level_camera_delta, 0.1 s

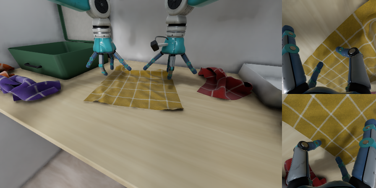R 112 156 382, 0 100 0, 18 0 98, 56, tips 0 -34 123, 97 0 108, 0 35 123, -94 0 110. L -142 161 428, 0 100 0, 16 0 99, 50, tips 0 32 123, 96 0 109, 0 -32 123, -95 0 110. Base. Head 6 34. Camera 1014, 0 56 83, 100 0 0

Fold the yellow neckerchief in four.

R500505500500500500487t500506499i498500502m500490498r498500499 L500504500500501500499t500500499i500500500m500500499r498500498
